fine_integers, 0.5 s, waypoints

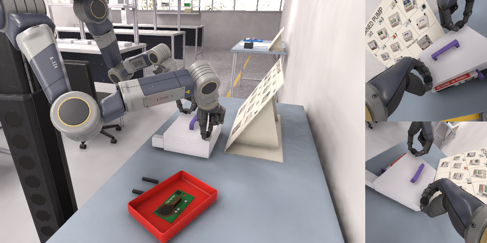R 533 -90 87, 0 0 -100, 28 96 0, 18, tips 15 30 124, 24 63 125, 6 64 125, -9 40 60, -21 40 54. L 459 109 87, -1 1 -100, -98 18 1, 18, tips 16 -30 124, 24 -63 125, 6 -63 124, -10 -40 59, -21 -40 53. Base. Camera 504 -795 447, -6 91 -42, 100 7 1
53268,-9024,8661,-4417,-31080,54,1772,1504,3036,12395,2400,6255,12474,587,6360,12544,-949,4019,5963,-2097,3963,5432,45886,10886,8664,20118,-24047,-208,1771,1632,-3019,12404,2447,-6251,12450,640,-6329,12447,-972,-4038,5898,-2096,-3986,5332,0,0,0

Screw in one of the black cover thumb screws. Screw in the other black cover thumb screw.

53306,-8980,8679,-19962,-24255,77,301,1778,5600,11412,2170,4962,12092,544,4763,11856,-1044,4186,5676,-2127,4141,5074,45927,10919,8584,4556,-31049,-54,317,1809,-5618,11423,2231,-5107,12063,604,-5236,11991,-1019,-4195,5632,-2110,-4081,5100,-3,-5,-3
